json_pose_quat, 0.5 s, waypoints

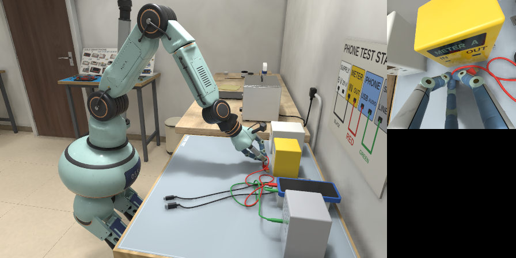R 564 -6 35, 66 22 -72, -44 -66 -61, 0, tips 0 -5 148, 8 5 148, -7 4 148. Base. Camera 510 -870 489, -21 90 -38, 97 22 -2
{"arm": {"position": [0.564, -0.006, 0.035], "rotation": [0.240, -0.864, 0.334, -0.290], "gripper": 0.000, "thumb": [0.000, -0.005, 0.148], "index": [0.008, 0.005, 0.148], "middle": [-0.007, 0.004, 0.148]}, "base": [0.000, 0.000, 0.000]}

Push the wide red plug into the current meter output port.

{"arm": {"position": [0.522, 0.007, 0.079], "rotation": [0.174, -0.902, 0.372, -0.130], "thumb": [0.000, 0.004, 0.143], "index": [-0.004, -0.002, 0.141], "middle": [0.005, -0.003, 0.141]}}
